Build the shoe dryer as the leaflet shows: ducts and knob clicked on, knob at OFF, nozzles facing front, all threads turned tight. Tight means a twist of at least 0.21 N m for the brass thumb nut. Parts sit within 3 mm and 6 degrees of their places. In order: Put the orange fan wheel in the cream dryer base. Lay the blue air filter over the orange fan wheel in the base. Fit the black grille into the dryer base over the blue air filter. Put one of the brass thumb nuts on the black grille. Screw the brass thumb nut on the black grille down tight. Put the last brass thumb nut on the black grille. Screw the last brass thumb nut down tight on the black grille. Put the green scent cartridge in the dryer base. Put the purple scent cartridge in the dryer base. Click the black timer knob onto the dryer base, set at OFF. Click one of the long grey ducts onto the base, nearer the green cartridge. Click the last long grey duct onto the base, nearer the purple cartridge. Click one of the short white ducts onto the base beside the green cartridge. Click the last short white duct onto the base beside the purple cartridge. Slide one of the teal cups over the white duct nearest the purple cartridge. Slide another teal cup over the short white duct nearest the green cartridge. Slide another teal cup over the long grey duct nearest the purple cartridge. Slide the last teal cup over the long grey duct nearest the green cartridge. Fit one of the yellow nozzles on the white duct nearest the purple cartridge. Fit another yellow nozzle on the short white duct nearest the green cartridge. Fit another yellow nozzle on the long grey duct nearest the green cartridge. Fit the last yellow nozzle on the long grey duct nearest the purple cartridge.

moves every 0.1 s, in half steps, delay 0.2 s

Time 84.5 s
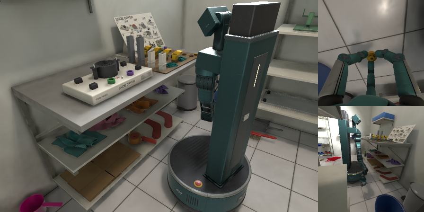C530 R629758587500600500402500481022t500483653i518510652m483510653e582680529

R500460500i490497496m512498495e502458501
R500458500i490497496m512498495e500458500
R500456500i490497496m512498495e500458500
R500458500i490497496m512498496e500458500
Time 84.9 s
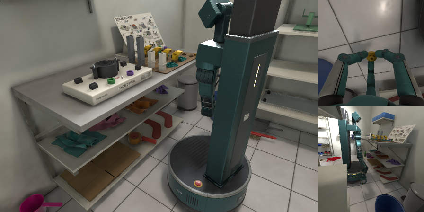C530 R629749587500600500402500481022t500483653i518510652m483510653e582671529

R500460500i490497496m512498496e502458501
R500456500i490497496m512498495e500458500
R500456500i490497496m512498495e500458500
R500460500i490497496m512498495e500458500
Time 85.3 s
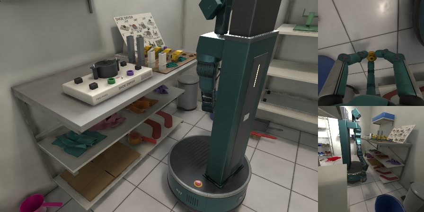C530 R629741587500600500402500481022t500483653i518510652m483510653e582662529

R500462500i490497496m512498495e502458501
R500456500i490497496m512498495e500458500
R500456500i490497496m512498495e500458500
R498460499i490497496m512498495e500458500
